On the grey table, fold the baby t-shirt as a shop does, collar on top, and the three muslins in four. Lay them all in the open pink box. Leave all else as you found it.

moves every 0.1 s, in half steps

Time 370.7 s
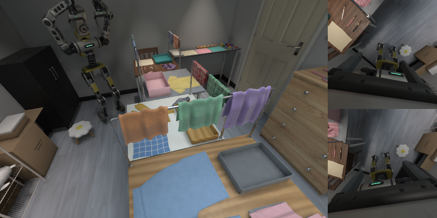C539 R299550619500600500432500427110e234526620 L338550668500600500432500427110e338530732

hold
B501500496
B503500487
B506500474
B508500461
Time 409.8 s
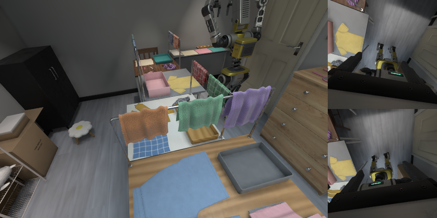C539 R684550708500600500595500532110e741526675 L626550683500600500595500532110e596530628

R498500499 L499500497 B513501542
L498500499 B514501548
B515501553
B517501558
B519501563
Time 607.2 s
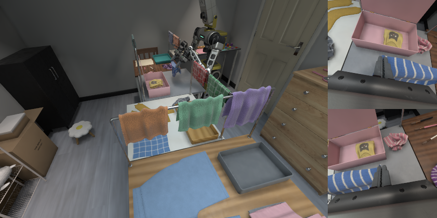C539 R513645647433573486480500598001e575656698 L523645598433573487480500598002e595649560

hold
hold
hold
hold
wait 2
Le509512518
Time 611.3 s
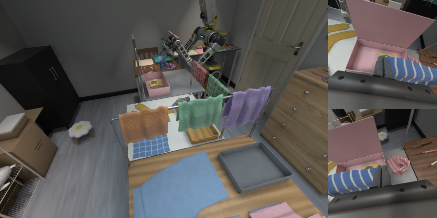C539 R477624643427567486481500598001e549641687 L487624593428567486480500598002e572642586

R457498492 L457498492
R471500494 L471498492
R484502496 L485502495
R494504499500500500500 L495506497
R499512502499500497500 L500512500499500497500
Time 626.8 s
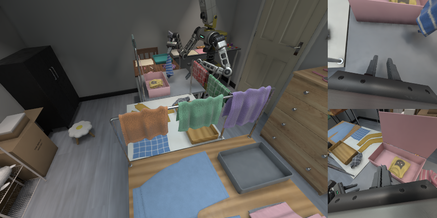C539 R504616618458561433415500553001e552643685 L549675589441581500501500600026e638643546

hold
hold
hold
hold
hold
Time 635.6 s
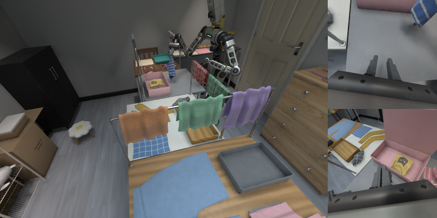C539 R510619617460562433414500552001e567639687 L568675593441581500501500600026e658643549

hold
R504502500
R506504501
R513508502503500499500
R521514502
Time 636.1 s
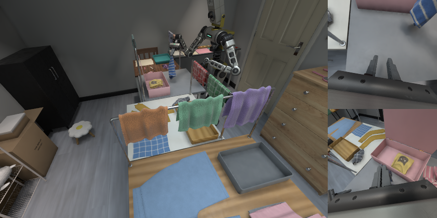C539 R512620618460563434415500552001e568640687 L569675593441581500501500600026e658643549

R530518502503500499500
R534524504504500497500
R536530505504502497500
R538536504504502497500
R540538505504500497500
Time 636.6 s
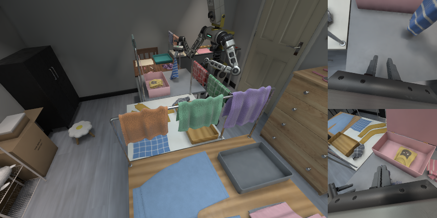C539 R522628619460566436415500553001e575646689 L569675593441581500501500600026e658643549

R538538506504502497500
R536540505504502497500
R534542504
R536544505504502497500
R533540506
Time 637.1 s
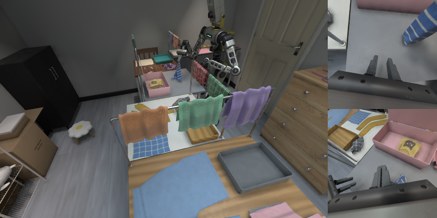C539 R532640620460568439416500555001e585652694 L569675593441581500501500600026e658643549

R519524503
R506508501
hold
hold
hold
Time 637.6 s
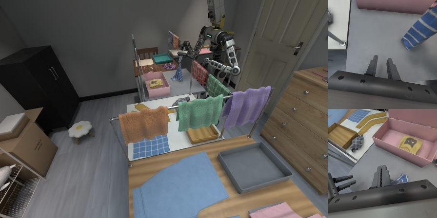C539 R534642620460569439416500555001e588654696 L569675593441581500501500600026e658643549

hold
R514518503503502499500 L494500499
R529536504504502497500 L487500498499500497500
R536540505503502499500 L479498498501502494500
R536540505503502499500 L469498495500502491500
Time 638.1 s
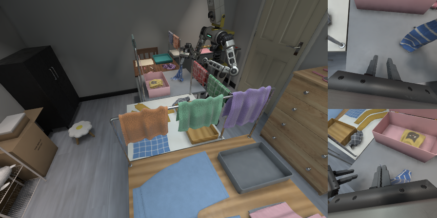C539 R540649621460570441417500556001e593656698 L565674592444583501502500600026e654644550

R535542506504502497500 L462498494500502491500
R535542506504502497500 L462498496500504491500
R534542504504504497500 L462498494500504491500
R534542504504504497500e546508512 L462498494500502491500
R531538505 L462498494500502491500
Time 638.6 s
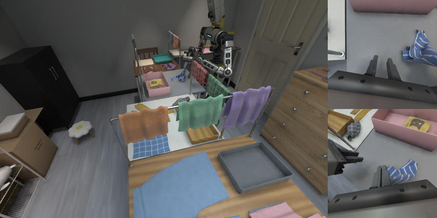C539 R550661623460573445419500558001e605659703 L554674590451587502504500600026e640647551

R527534505503502499500 L462498496500502491500
R523528503 L464498495498502490500
R519522503501502498500 L467498494499502493500
R513516502 L475498496500502496500
R506510501501500498500 L485498499
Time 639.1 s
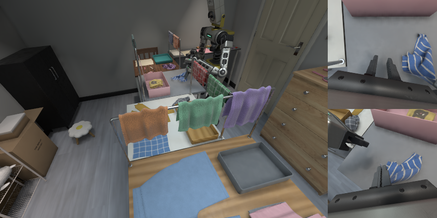C539 R555667624460574446420500560001e612659707 L546673589457590503506500600026e629647553

L492500498499500497500
hold
L500500500
hold
hold
R501500498e473498518
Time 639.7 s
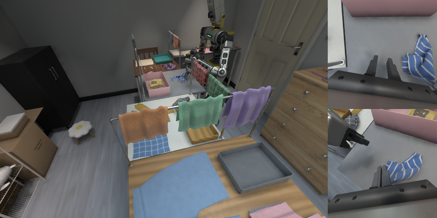C539 R555667624460574446420500559001e612659707 L545674589458591503506500600026e627647554

Re446492536
Re437486540
Re436482537
Re437478535
R501500503500500500500e451480527
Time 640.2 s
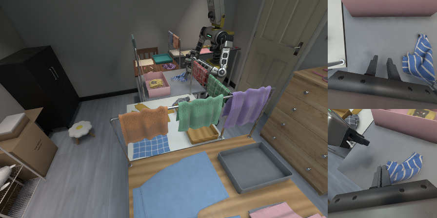C539 R555667623460574446420500560001e596655716 L545674589458591503506500600026e627647554

R505504503e481490515 L498500504501498498500
R513506505e504500509 L497502510502496496500
R521510506500502500500e517502511 L495504515501496494500
R527516509e525504513 L492506521502494492500
R530520511500502500500e530504515 L491508527503492490500
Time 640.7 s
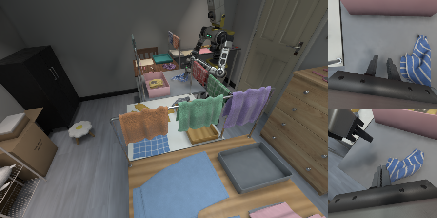C539 R559670625460574447420500560001e596655720 L544674592462592502502498600026e623648557

R532520512500502500500e529504517 L493510528501492489500
R530518511500502500500e528502516 L491510527503492490500
R526518511500504500500e524500514 L492512529503490490500
R522518509e522500514 L494512530503490490500
R518518509 L496514529502492492500
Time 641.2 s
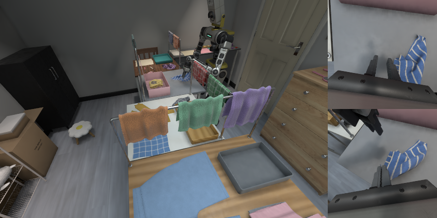C539 R567675628458574448422500562001e604655724 L542677600471596502493496600026e616650565

R516516508500502500500 L496516529502492492500
R516516508 L494518529502492492500
R516516508500502500500e507496513 L496520529502492492500
R514516507500502500500e497494514 L498522530503494495500
R512514508500502500500e495494513 L498524530503494495500
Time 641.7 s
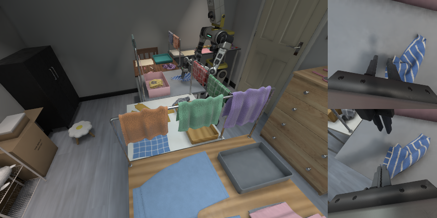C539 R571679630457574448423500564001e606654728 L540683609478597502486495599026e612651573

R508512506500502500500e495496511 L501524530501492494500
R506512505e491496509 L499522529500494496500
R504510504e492496507 L500518522502496496500
R501506503500502500500e496496503 L500512513
L501508507501498498500
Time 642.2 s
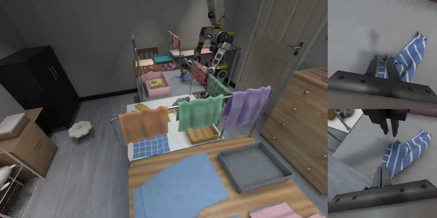C539 R573682632456574449424500565001e605653730 L540688615482598502481495598026e611652579

hold
hold
hold
L502502501501498498496
L505506503502496496500
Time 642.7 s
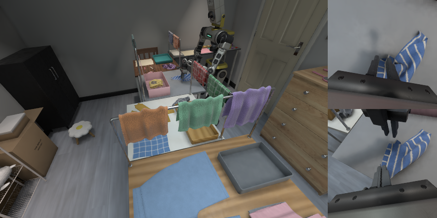C539 R573682632456574449424500565001e605653730 L541689616483599502479494598022e610652579

L512512504504494496500
L516516504505494494500
L515518505506494492500
L512518506505496494500
L509520505502498496500
